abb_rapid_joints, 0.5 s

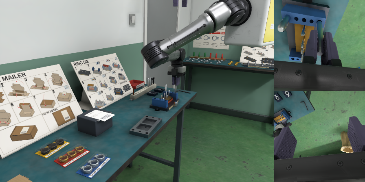R joints 123 24 -108 69 119 -98 42, 598 -170 1393, 0 0 -100, 0 -100 0, 94. L joints 45 49 -81 127 52 -87 3, 332 188 921, 0 0 -100, -96 -28 0, 11. Torso joints 462. Base. Camera -418 1217 1271, 69 -65 -31, -68 -73 0
T_ROB_R: MoveAbsJ [123.3,24.5,-107.9,69.0,119.0,-98.1,41.8], vmax, fine, tool0;
T_ROB_R: g_MoveTo 94.0;
T_ROB_L: MoveAbsJ [44.9,49.0,-81.0,126.7,51.6,-86.9,3.0], vmax, fine, tool0;
T_ROB_L: g_MoveTo 11.1;
Set_torso [462.0];
Set_base [0.0,0.0,0.0];

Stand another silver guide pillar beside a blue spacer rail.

T_ROB_R: MoveAbsJ [123.3,24.5,-107.9,68.9,119.0,-98.1,41.7], vmax, fine, tool0;
T_ROB_L: MoveAbsJ [43.1,48.0,-83.6,122.4,48.4,-82.8,1.9], vmax, fine, tool0;
T_ROB_L: g_MoveTo 0.1;
Set_base [0.0,0.1,0.0];
